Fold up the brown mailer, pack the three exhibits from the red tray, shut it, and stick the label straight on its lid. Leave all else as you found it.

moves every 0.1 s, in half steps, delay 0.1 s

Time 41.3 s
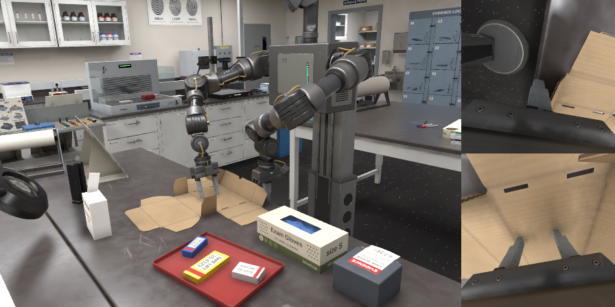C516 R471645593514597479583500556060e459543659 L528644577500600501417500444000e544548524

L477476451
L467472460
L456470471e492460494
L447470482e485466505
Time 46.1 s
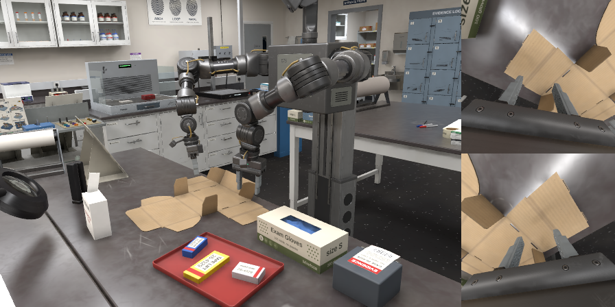C516 R455632630510599489486512598060e449524685 L509625551495599511416490553060e552523511

R474510547500464508500e499506538 L516536462495538504500
R475516543498462509500e500514534 L514542469495538504500
R478526540498464507500e501530537 L511548474497536503500
R481542535498468507500e502540529 L509558483497532505500e510548497
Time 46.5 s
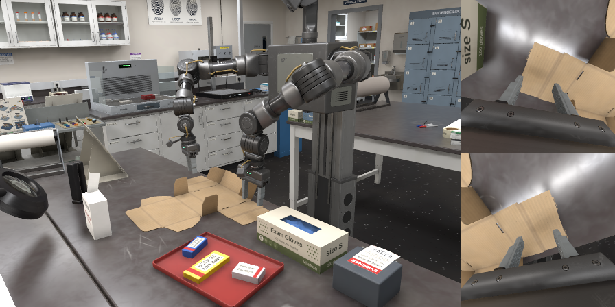C516 R450634639508599491460511591060e449526693 L512633543495599509434490574060e555525509

R485550525499474504500e504538513 L507562489497526503500e510558499
R491534513499484504500 L504540493499516502500
R497516505 L501518498
hold
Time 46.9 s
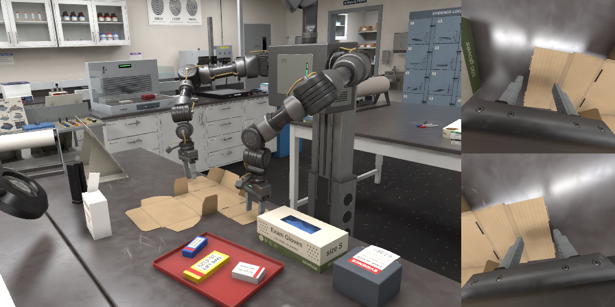C516 R448642644506599491446510584060e449533696 L513642541495599509447490584060e557534509

R501498502500500500500
hold
hold
R499500498
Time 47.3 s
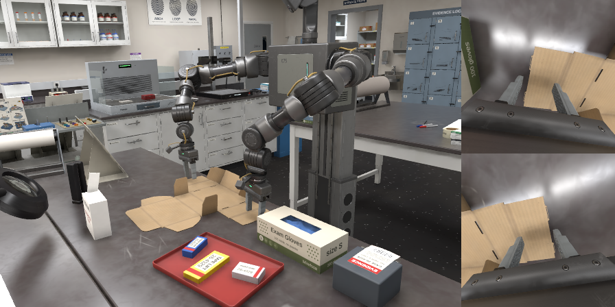C516 R448642644506599491446510584060e449533697 L513642541494599509446490584060e557534509

hold
R501500496 L501498502
hold
L501498502
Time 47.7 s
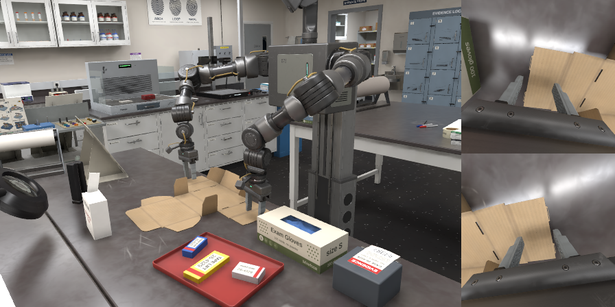C516 R448642643506599491446510584060e449533696 L513642542494599509446490584060e557534509

hold
hold
R500506500 L503506503
R502512501 L504514507
R502516501500498500500 L503518510
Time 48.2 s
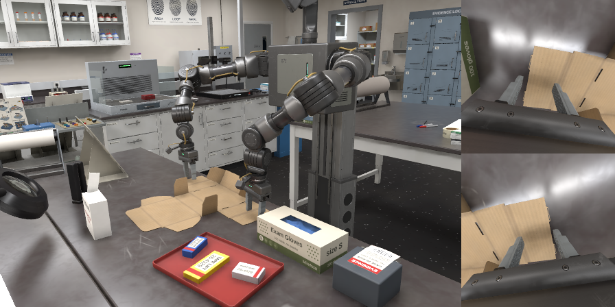C516 R448643643506599491446510584060e449533696 L514643542494599509446490584060e557534509

R502516501 L501516510500498500500
R505510496 L499510511
R507504489 L495504512
R511502486 L492502515500500500500
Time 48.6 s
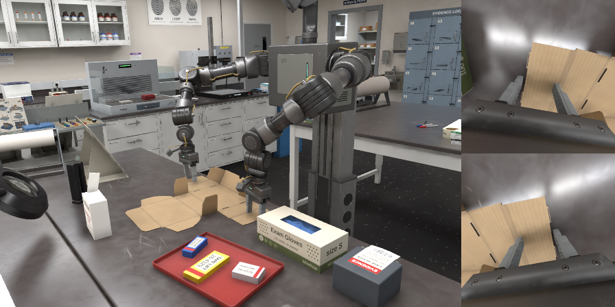C516 R448645643506599492446510583061e449535695 L514645544495600508446490583060e556537510

R510502485 L490502515
R507498489 L491498513
R507494489 L493494512
R507486488 L493486512
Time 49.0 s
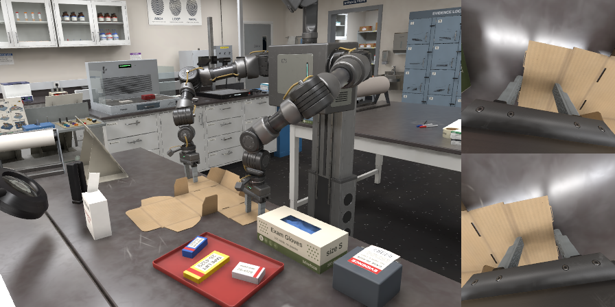C516 R449645642505600493446508584062e450535693 L513645545496600507445492583062e554537511

R509478487 L493478512
R510472485 L489472514
R511470482 L488470516
R512468478 L487470520
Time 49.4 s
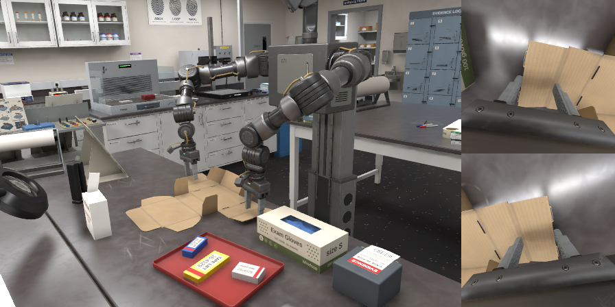C516 R449641642505600493446508584063e449533694 L513641545496600507445492583062e554535511

R513470475 L484468524
R517472472 L481470528
R515476475 L483476526
R499490498 L499492502
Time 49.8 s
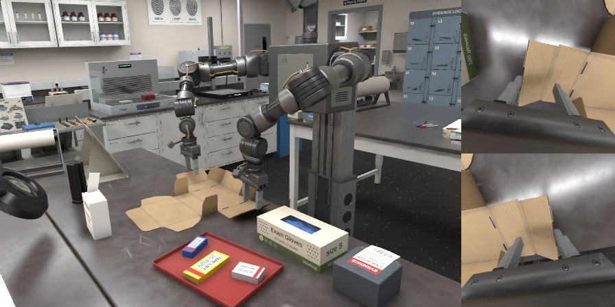C516 R451635639504600494446508584063e449529693 L511635548496600506445493583062e553530511

R482510524 L515510475
R478532532 L521532467e531514478
R488544522 L514542477
R496544507 L506544492
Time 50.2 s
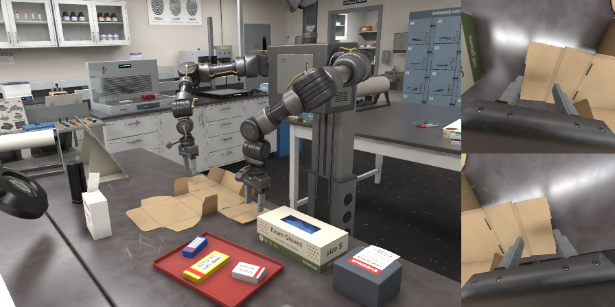C516 R448638643506599492446510583060e449530697 L514638544495600508446490583060e556531509

R499534498 L501536502
R507518489e501508483 L493520511
R512504484 L490504515
R513482481 L487482519
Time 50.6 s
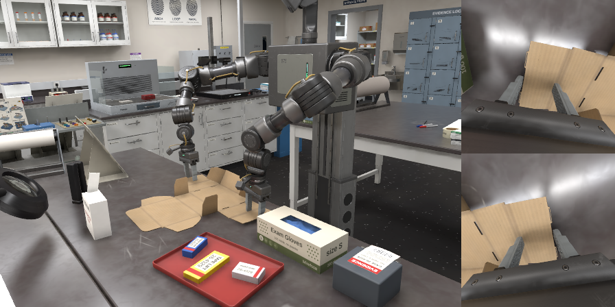C516 R449644642506599492446510583061e449535695 L513644545495600508446490583061e556536510

R515466475 L485466525
R523456464 L478456538
R529458452 L471456548
R537466441 L464464561
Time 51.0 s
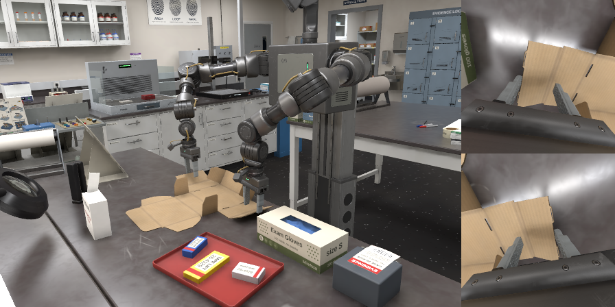C516 R450637640504600494446507584064e449531693 L512637547496600505445493583064e553532511

R538474439 L459472564
R529470452 L465470550
R528462454497500497490 L468462547503500503490
R529456458495500497500 L474458545505500503500
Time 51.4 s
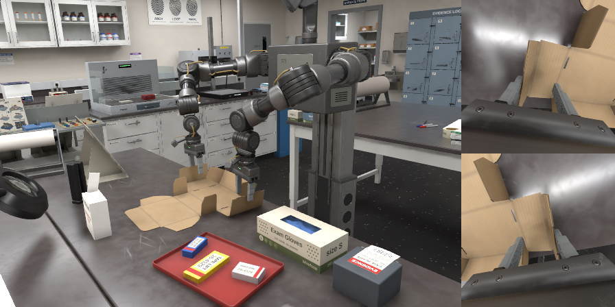C516 R457631629506600492446510583061e449528686 L505631558495600508446491583060e546529516

R531458455493500496500 L474458545508500506500e485476513
R533460450488500493500 L469462549513500509500e488482510
R536466446484500488500 L464466554517500509500
R537472443479500485500e499500504 L463472559520500513500
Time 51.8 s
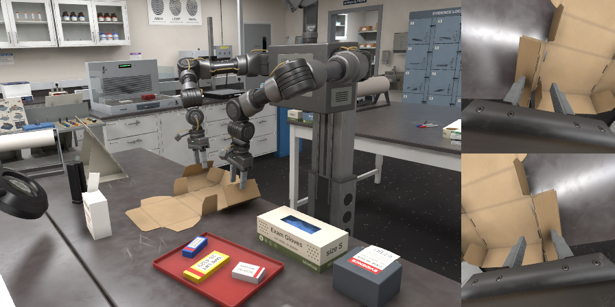C516 R464622620509599486446517583051e449524683 L499623567491599514446483583051e543524519

R535480444476500484500e500506506 L463478557524500516500
R535488448474500483500e499522517 L466488554526500517500
R531494451472500481500e499534523 L469494549528500519500
R527500459474500483500 L475502541528500517500
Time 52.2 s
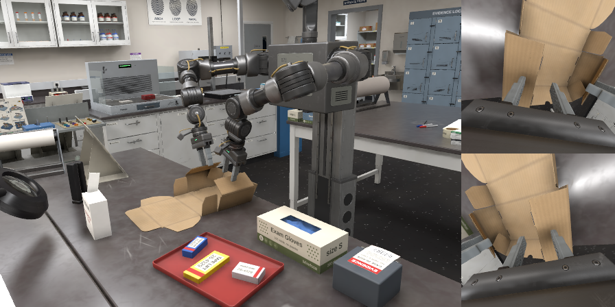C516 R471618609520593470449536578051e449525684 L491619578480594529449465578050e544526519

R521502467477500486500 L478502532523500514500
R511504482485500492500 L488504516513500509500
hold
hold
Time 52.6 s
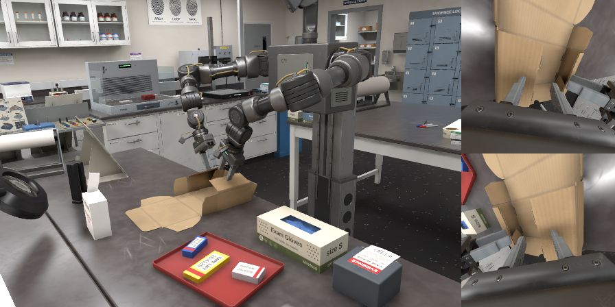C516 R474618603527587458452550573050e449531688 L488619584473587541452451573050e548533516

L500502500
hold
R497492505503508497500 L503496497501492496500
R491476513508522491500 L507482488499480490500
R489460518511532488500 L509468483497470484500
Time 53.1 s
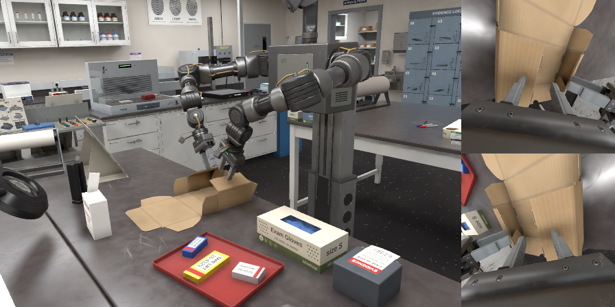C516 R474617604527587459456549575051e449531689 L488618583473587540449452571050e548533516

R487454520511536488500 L511462482495466483500
R489450518512536490500 L512460484495464483500
R488450516513536488500 L512462484495464483500
R497456505513536488540 L509462483497464482540
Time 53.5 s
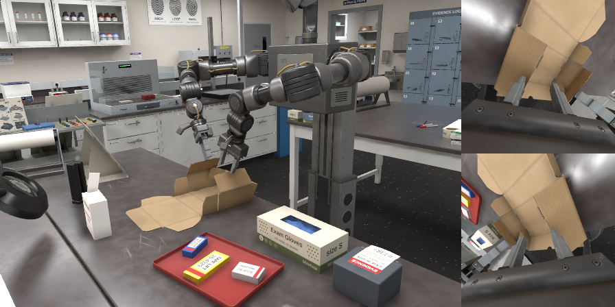C516 R471608608523588459480545587051e449526694 L491610580475592531428461557050e548527515

R509466489513536488540 L505462482497466482540
R521480473513536488540 L501466477497466482540
R528496462513536488528 L495474470497466482540e489464512
R530516462514536490500 L489486464495466483530
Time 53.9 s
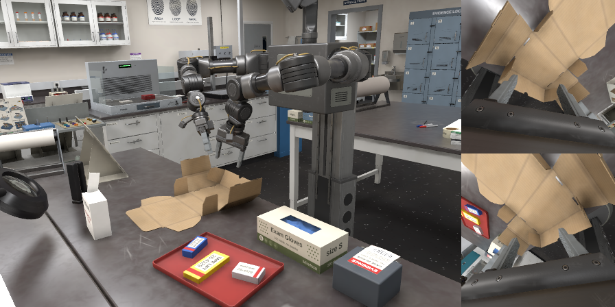C516 R473602605521590461508538592088e448522691 L491603575480595524412472538087e546520516

R528528467512536490500e506514450 L484498461495464483500
R519538473511536488500 L482506461497464482500
R513546481511536488500 L480510462497466482500
R511550486513534488500 L479512464494466481500
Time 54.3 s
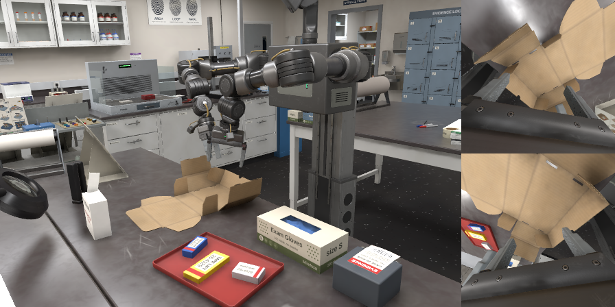C516 R478608598519591464534528590094e450525681 L488603567487598517402484515110e543517519

R509550487511536488500 L480518468494466481500
R509550487511536488500 L482524474495464483500
R509550487513536488500 L483530478495464485500
R511550486514536490500 L482532482495464483500
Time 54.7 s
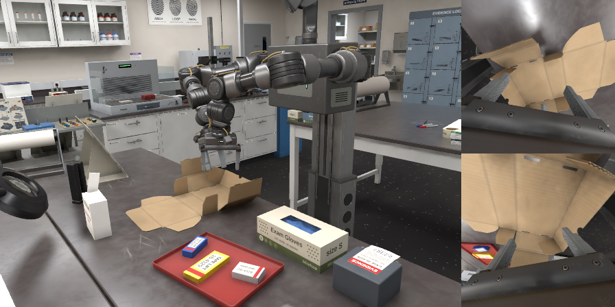C516 R480618596518593468558517580094e452534675 L484607561496599512401497490110e538518524

R511550486512536490500 L483534484497466482500
R511552488511536488500 L483536486497466482500e463512551
R509550487511536488500 L484536488495466483500e463510557
R510560485510528491500 L482534489493466483500
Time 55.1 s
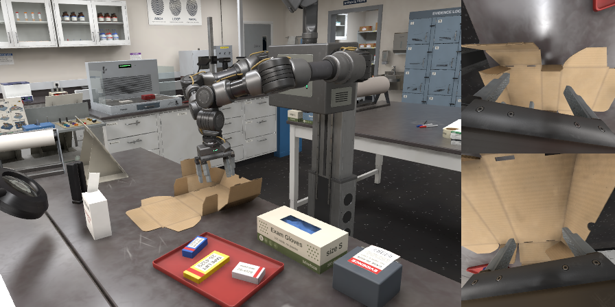C516 R482629593518594471577504563094e455542669 L481614558506599510406509466110e532522533

R515580479505516496500 L484536488495464483500
R515580479502506499500 L486528489496472487500
R509550487e517526480
R501524498500500500500
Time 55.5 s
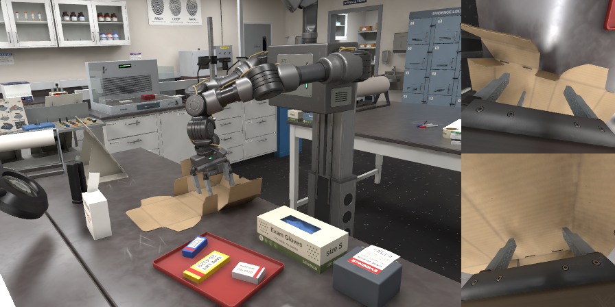C516 R485644589518595473584500555094e460552663 L478620556515598509417518447110e525528547

R501514502
R502514501
hold
L497502497
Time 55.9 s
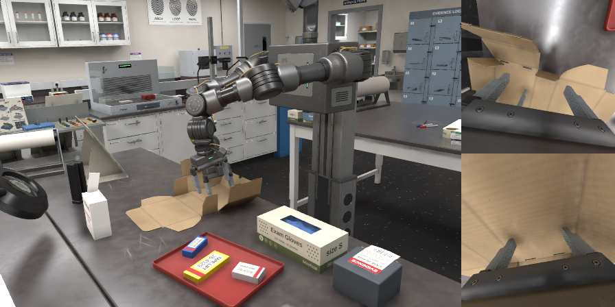C516 R485645589518594472584500555094e461553662 L478620556515599509417517447110e524528548

hold
hold
hold
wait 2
L497502497
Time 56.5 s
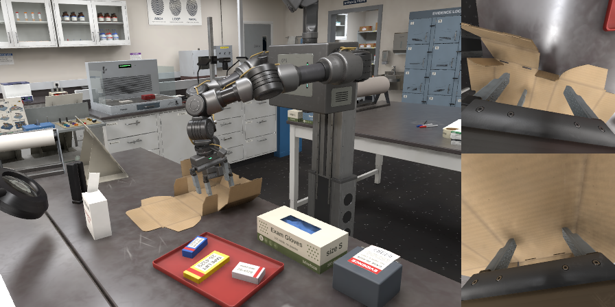C516 R485645589518594472584500555094e461553662 L478620556515599509417517447110e524528548

hold
hold
hold
L500526500500498500500
L500550500502496499500
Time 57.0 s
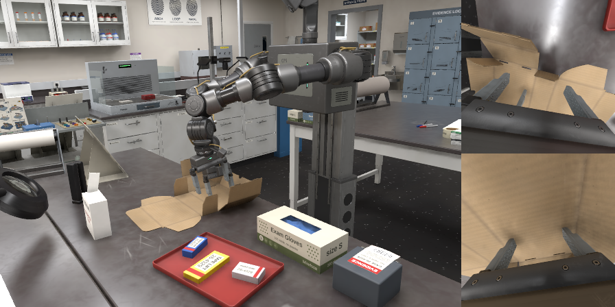C516 R485645589518594472584500555094e461553662 L478620556515599509417517447110e524529548

L501566502
L501558502
R500514500 L509536508
R498514501 L515508508
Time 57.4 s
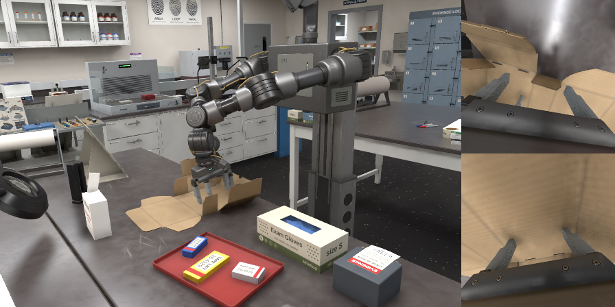C516 R485645589518594473584500555094e461553662 L478631556515598510418518445110e524537552

R498514499 L519488509
L520478513
L526474517
L532476522
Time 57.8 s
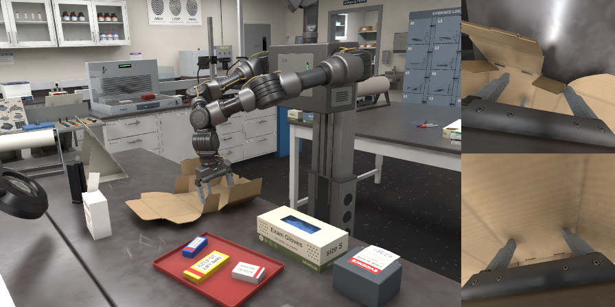C516 R485645589518594473584500555094e461553662 L481630558514599509418517445110e526535546

L537480525e518480463
L541484525503500497500e515474466
L543492527e513480473
L543496527
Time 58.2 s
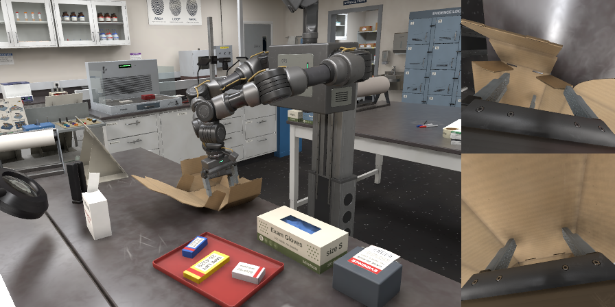C516 R485645589518594473584500555094e461553662 L487625563513599509418515445110e530530537

L541502527
L538508524
L536514523
L531516520
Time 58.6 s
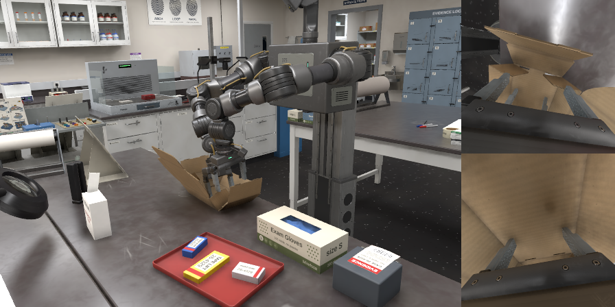C516 R485645589518594473584500555094e461553662 L495624568512599509418515445110e533529533

L528518517
L520518513
L512520507498500501500
L506520505496500507486
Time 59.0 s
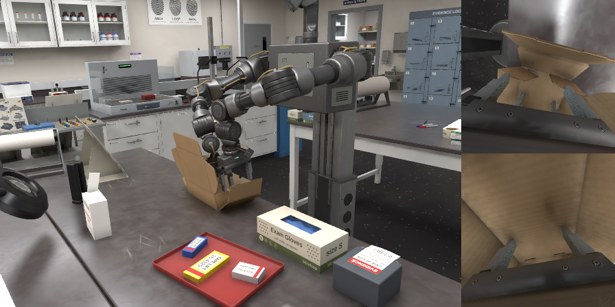C516 R485645589518594473584500555094e461553662 L500626571513599509418515445110e534531531

L496518501495500506500
L489516497499500502470
L484512496499500502500
L484514496497500505480
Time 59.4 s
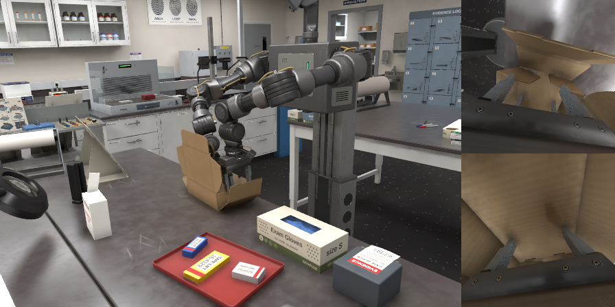C516 R485645589518595473584500555094e461553662 L500628572508600505418509444084e534532531

L484514496496500507500
L484514496494500508484
L487514498493502511500
L489512499493502511491
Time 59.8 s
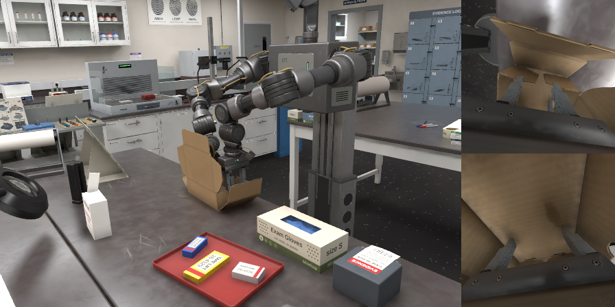C516 R485645589518594473584500555094e461553662 L497629572502600502417503444050e534533532

L491514498
L493512498499500502500
L495514497
hold
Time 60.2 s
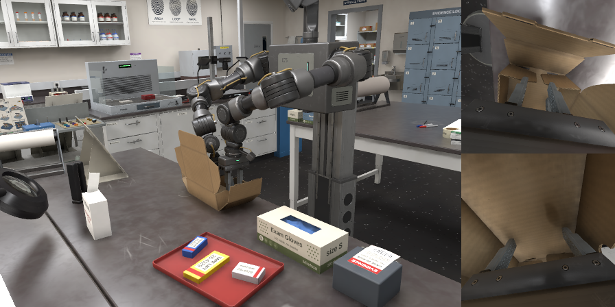C516 R485645589518594473584500555094e461553662 L496630572497600498417496444041e534533532

hold
R495470504
R491428511
R485406521501492504500
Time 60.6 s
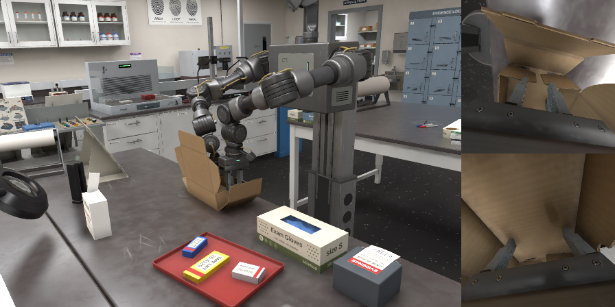C516 R485643589518595473584500555094e460552662 L496630572496600498417496444041e534534532

R487414533503484510500
R486424536504476513500
R485432534505470517500e482430510
R481438535506466519500e487430504
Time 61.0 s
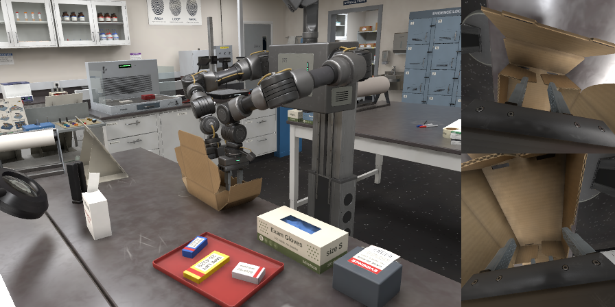C516 R482625595514596475578504562094e455539667 L496630572496600498417496444041e534534532

R478440538506466519496e488434510
R472448546506466519500e488438522
R467456551506466519500
R462466555506466519500
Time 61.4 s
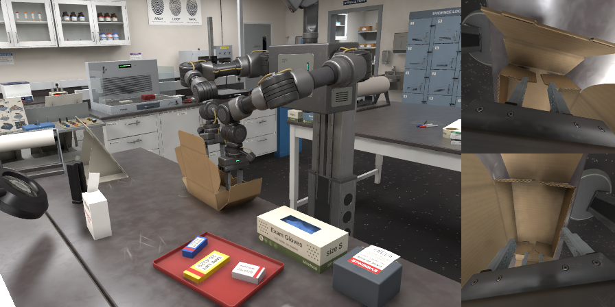C516 R478613603506598481560512579090e452526670 L496630572496600498417496444041e534534532

R456474557505468517500
R455480559503468518500
R455480559504466520500
R455482559504466520500
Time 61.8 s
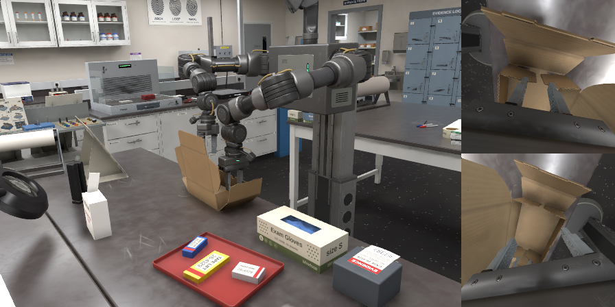C516 R471607615497599484538516591090e450518679 L496630572496600498417496444041e534534532

R453484558506468519500
R448488557506468519500
R448492555506468519500e499482552
R445496554504466520500
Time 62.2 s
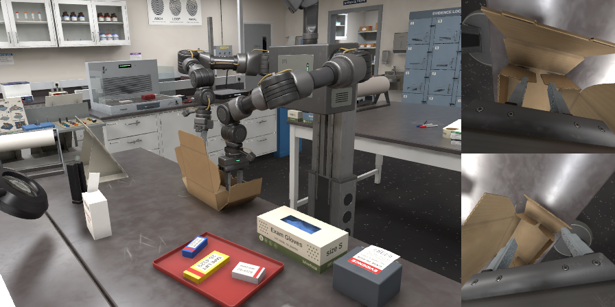C516 R461603628487598485513517598090e449514690 L496630572496600498417496444041e534534532

R444500552504466520500
R442506551504468520500
R441510547504468520500
R444524542506468519500
